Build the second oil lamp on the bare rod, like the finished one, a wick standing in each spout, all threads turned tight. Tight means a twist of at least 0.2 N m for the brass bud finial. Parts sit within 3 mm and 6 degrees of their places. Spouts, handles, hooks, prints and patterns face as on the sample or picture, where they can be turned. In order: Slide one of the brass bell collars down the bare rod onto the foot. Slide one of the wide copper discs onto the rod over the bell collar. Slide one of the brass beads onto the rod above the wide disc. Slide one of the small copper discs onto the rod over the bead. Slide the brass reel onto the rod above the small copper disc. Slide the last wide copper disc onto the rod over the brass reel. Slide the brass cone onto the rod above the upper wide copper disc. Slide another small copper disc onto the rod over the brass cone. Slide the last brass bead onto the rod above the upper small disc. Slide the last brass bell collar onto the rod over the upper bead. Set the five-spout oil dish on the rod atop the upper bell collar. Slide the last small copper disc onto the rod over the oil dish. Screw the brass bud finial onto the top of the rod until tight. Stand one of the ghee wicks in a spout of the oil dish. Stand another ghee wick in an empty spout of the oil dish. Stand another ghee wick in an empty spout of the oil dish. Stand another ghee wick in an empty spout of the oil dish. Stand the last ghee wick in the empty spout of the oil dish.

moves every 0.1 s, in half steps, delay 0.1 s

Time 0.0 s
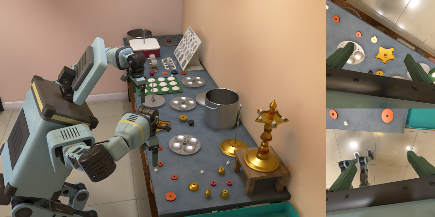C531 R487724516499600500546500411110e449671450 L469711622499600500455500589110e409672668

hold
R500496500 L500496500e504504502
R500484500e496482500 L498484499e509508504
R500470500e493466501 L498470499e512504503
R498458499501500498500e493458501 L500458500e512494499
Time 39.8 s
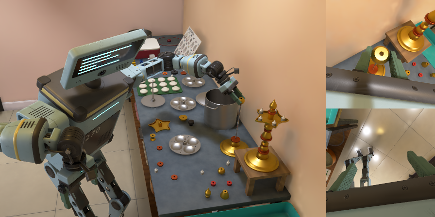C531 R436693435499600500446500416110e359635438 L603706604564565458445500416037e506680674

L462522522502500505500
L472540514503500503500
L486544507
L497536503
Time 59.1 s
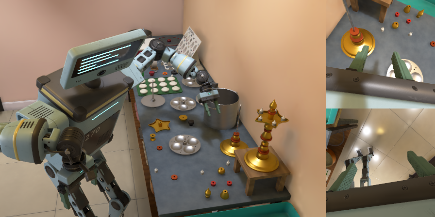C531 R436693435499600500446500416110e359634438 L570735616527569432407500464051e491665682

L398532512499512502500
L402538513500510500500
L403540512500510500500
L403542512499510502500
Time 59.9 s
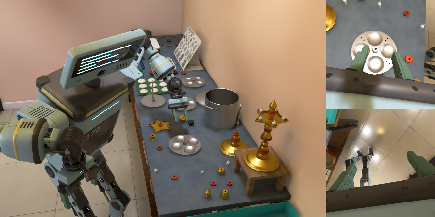C531 R436693435499600500446500416110e359634438 L526751622516568428402500478051e469660689

L403542512501510503500
L403542512500512500500
L405540512500510500500
L409538512502510501500
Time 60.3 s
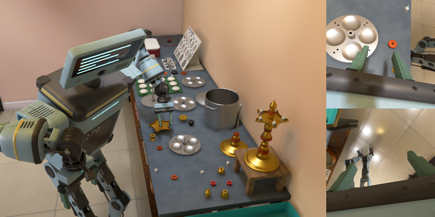C531 R436693435499600500446500416110e359634438 L504760624510568427401500486051e459662691

L426530509502508501500
L449522506499506502500
L474512504499504502500
L490504502
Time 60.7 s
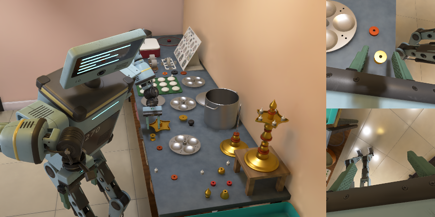C531 R436693435499600500446500416110e359634438 L487767626506568427400500492051e452665691

hold
hold
L502514490
L504530482
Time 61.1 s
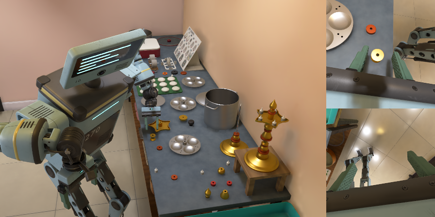C531 R436693435499600500446500416110e359634438 L487767626505568427400500492051e452664691

L505538485
L501538492
L500530496
L501518498
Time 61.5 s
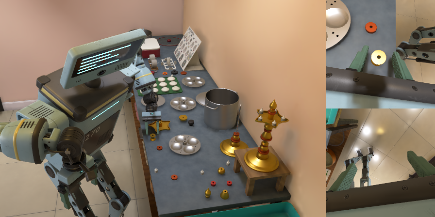C531 R436693435499600500446500416110e359634438 L488776623506568427400500492051e457673692

L500510500
hold
hold
L500498500500500500460
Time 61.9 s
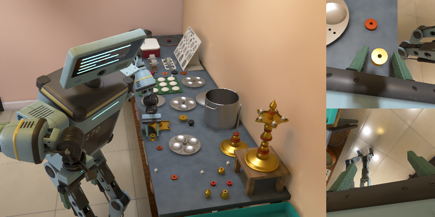C531 R436693435499600500446500416110e359634438 L488778623506568427400500492051e457674693

L500500500500500500460
L500500500500500500460
L500500500500500500465
L500496500
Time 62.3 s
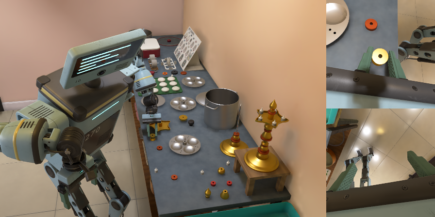C531 R436693435499600500446500416110e359634438 L488778623506568427400500492032e457674692

L500476500
L504452502
L521430503
L543420506500498500500
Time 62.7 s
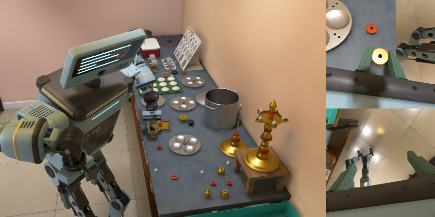C531 R436693435499600500446500416110e359634438 L490768624505568427400500492032e456666692

L563422511
L578428513
L584432513498498499500
L585434511
